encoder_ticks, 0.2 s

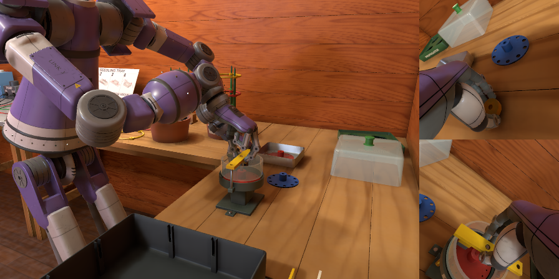R joints 67 1 -69 90 11 -93 68, 482 112 140, 1 -1 -100, 100 2 1, 17, tips 15 31 124, 24 63 125, 6 63 125, -10 43 56. L joints 64 65 -92 113 13 -68 109, 397 311 18, -1 0 -100, -84 -55 1, 25, tips 15 -26 125, 24 -67 125, 6 -66 125, -10 -40 66. Torso joints 489. Base. Camera 779 -630 434, -45 84 -30, 88 47 -1
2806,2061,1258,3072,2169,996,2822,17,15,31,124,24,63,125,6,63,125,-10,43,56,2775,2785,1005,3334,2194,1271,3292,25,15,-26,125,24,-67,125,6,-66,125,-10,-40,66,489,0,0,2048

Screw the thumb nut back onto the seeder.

2802,2062,1255,3067,2165,1005,2822,2,17,49,117,23,53,122,6,54,121,-10,43,56,2775,2785,1005,3334,2194,1271,3292,8,17,-46,118,23,-58,122,6,-58,121,-10,-40,63,489,0,0,2048
